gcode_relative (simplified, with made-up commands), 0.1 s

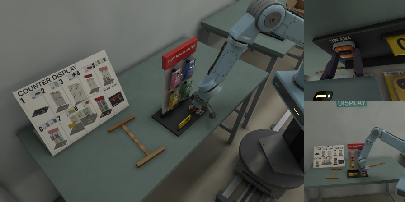R 602 15 29, 19 -23 -96, 75 66 -1, 37. Base. Camera 863 776 850, -5 -71 -70, -100 7 0

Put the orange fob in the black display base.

G91 G1 X0.8 Y0.8 Z0.5 A0.0 B0.0 C0.0 S32.6
